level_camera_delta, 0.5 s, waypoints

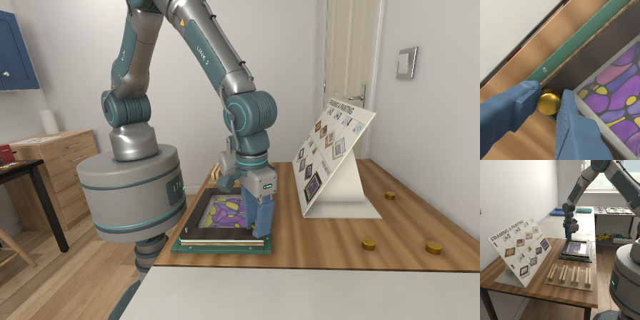R 7 303 441, -3 100 7, -42 -8 90, 24. Base. Camera 352, -3 32 95, 100 8 0

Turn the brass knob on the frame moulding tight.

R513501498501633499476 B500500500
